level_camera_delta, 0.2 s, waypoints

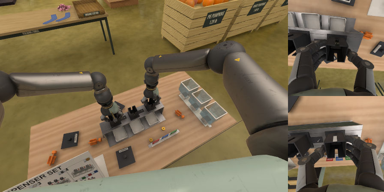R 44 669 448, 1 100 -1, 89 -1 45, 47, tips 0 -33 145, 23 31 147, 0 31 147, -23 31 147. L -187 669 330, 0 100 -1, -89 0 -46, 47, tips 0 34 145, 23 -31 147, 0 -31 147, -23 -32 147. Base. Camera 866, 0 80 60, 100 0 0

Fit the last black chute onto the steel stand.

R501510499500500500485t500514497i500493499m500493499r500493499 L500510499500500500485t500486497i500507498m500508499r500507499 B500500500
